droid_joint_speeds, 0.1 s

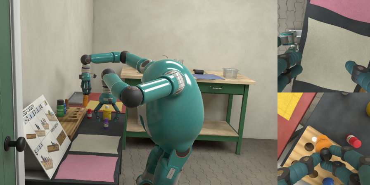R joints 64 93 -52 96 98 -86 -95, 436 -463 960, 0 1 -100, -43 90 1, 3, tips 0 -12 144, 12 16 147, -12 1 144. L joints 78 61 -55 128 -90 98 83, 355 157 959, 1 0 -100, 100 -1 1, 69, tips 0 44 145, 12 -42 146, -12 -42 146. Torso joints 468. Base. Camera 548 1706 1461, -22 -95 -22, -98 21 5

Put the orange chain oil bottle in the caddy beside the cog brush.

[0.45, -0.68, -0.16, -0.88, -0.29, -0.26, -0.22, 1.00, 0.000, 0.016, -0.013, 0.000, -0.009, -0.010, 0.000, 0.000, 0.000, 0.01, 0.01, 0.01, 0.01, 0.01, 0.01, 0.01, 0.45, 0.000, 0.000, 0.000, 0.000, 0.000, 0.000, 0.000, 0.000, 0.000, -0.002, 0.000, 0.000, 0.00]
